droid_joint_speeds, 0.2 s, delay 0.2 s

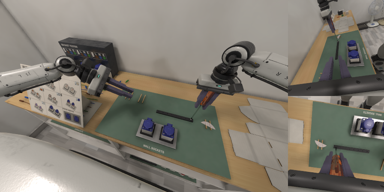R joints 89 32 -86 88 -91 94 -125, 507 -155 160, 0 0 -100, -1 100 0, 25. L joints 47 81 -53 117 -54 48 -69, 431 187 215, 26 -79 -55, -96 -18 -19, 20. Torso joints 378. Base. Camera 145 25 546, 64 21 -74, 31 -95 0

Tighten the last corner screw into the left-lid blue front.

[0.03, 0.00, 0.02, -0.01, 0.03, 0.04, 0.00, 1.00, 0.00, 0.00, 0.00, 0.00, 0.00, 0.00, 0.00, 0.84, 0.000, 0.000, 0.000, 0.00]
